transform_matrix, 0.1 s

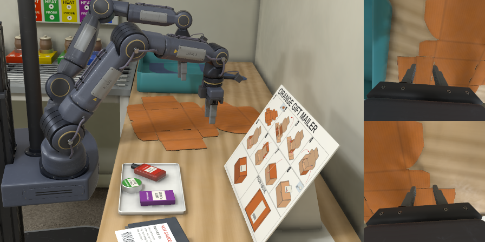R 557 -117 70, 0 7 -100, 0 -100 -7, 44. L 532 211 121, 0 -6 -100, 0 -100 6, 44. Base. Camera 83 -1623 677, 22 90 -37, 97 -23 3
right matrix: 1.000 0.002 -0.001 0.557 0.003 -0.997 0.074 -0.117 -0.001 -0.074 -0.997 0.070; gripper: 0.044
left matrix: 1.000 0.003 -0.004 0.532 0.003 -0.998 -0.063 0.211 -0.004 0.063 -0.998 0.121; gripper: 0.044
base: 0.000 0.000 0.000

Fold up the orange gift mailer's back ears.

right matrix: 1.000 0.002 0.002 0.557 0.002 -0.997 0.074 -0.117 0.002 -0.074 -0.997 0.069
left matrix: 1.000 0.004 -0.002 0.549 0.004 -0.998 -0.065 0.207 -0.002 0.065 -0.998 0.088
